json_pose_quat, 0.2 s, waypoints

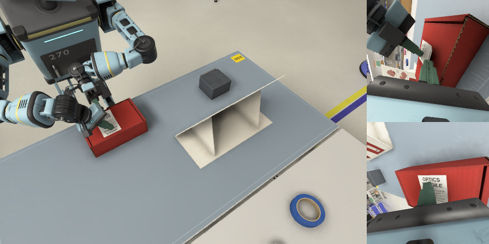R 595 -18 95, 7 53 -84, 3 -85 -53, 0. L 509 -20 101, 91 0 -41, -41 0 -91, 0. Base. Camera 1236 -95 879, -50 34 -80, 56 83 0
{"right": {"position": [0.595, -0.018, 0.095], "rotation": [0.277, -0.960, -0.006, -0.040], "gripper": 0.000}, "left": {"position": [0.509, -0.020, 0.101], "rotation": [0.382, -0.593, 0.596, -0.383], "gripper": 0.000}, "base": [0.000, 0.000, 0.000]}

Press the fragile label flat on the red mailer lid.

{"right": {"position": [0.594, -0.019, 0.089], "rotation": [0.273, -0.961, -0.006, -0.038]}, "left": {"position": [0.509, -0.020, 0.104], "rotation": [0.379, -0.595, 0.596, -0.384], "gripper": 0.012}}
